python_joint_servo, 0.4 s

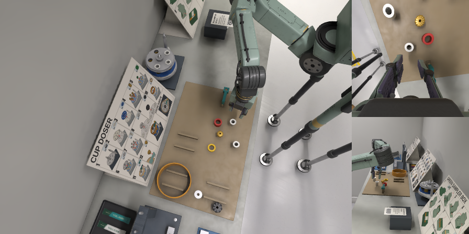R joints 25 107 -76 132 112 -89 28, 467 237 98, 0 0 -100, 99 -17 0, 36. Torso joints 604. Base. Camera 535 658 961, 17 -35 -92, -95 -29 -7
arm.servo_j([0.441, 1.873, -1.321, 2.296, 1.961, -1.551, 0.490])
arm.gripper.move(0.036)
torso.move(0.604)
base.move(0.000, 0.000, 0.000)

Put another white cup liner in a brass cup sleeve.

arm.servo_j([0.444, 1.872, -1.318, 2.299, 1.961, -1.551, 0.489])
base.move(0.001, 0.031, -0.001)
